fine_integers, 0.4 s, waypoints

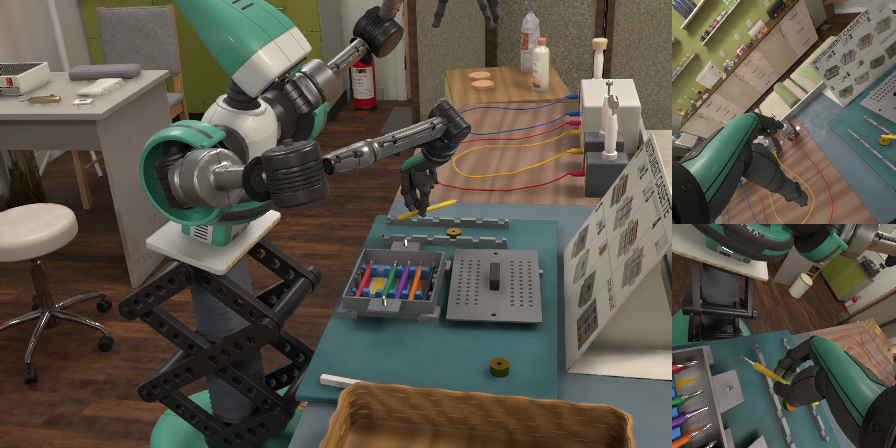R 450 18 99, 4 -3 -100, -75 66 -5, 6, tips 15 35 124, 24 56 125, 6 56 125, -10 42 59, -22 40 53. L 480 281 409, 0 0 -100, -100 0 0, 96, tips 15 12 123, 21 -106 124, 4 -106 125, -13 -107 122, -28 -104 102. Base. Camera 893 -1366 765, -37 82 -43, 92 38 -8
44972,1821,9937,-12823,28443,-682,596,1490,3480,12411,2391,5570,12534,635,5583,12501,-992,4155,5851,-2167,4040,5321,48026,28062,40909,22220,-22184,3,9600,1509,1203,12307,2107,-10567,12423,400,-10620,12530,-1250,-10690,12154,-2810,-10439,10221,0,0,0

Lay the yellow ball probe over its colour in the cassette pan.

44406,-2311,9968,-4987,30925,-1058,0,1594,4097,12273,2324,5253,12427,602,5346,12364,-1005,4097,5887,-2140,4041,5315,48022,28048,40931,22224,-22194,3,9600,1509,1203,12307,2107,-10567,12423,401,-10620,12530,-1250,-10691,12154,-2809,-10439,10221,23,-8,-8
